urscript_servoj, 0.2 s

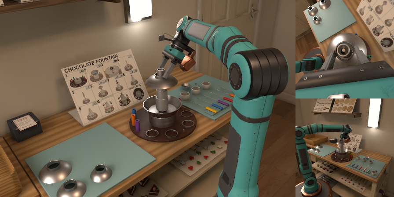R joints 42 -8 104 34 92 77, 505 -232 261, 29 50 -82, 87 -50 0, 59. Camera -136 676 729, 56 -69 -47, -79 -61 -5
servoj([0.7361, -0.1416, 1.8124, 0.6020, 1.6113, 1.3405])
rq_move(119)

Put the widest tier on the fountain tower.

servoj([0.7368, -0.1389, 1.8879, 0.5983, 1.5446, 1.2971])
rq_move(141)
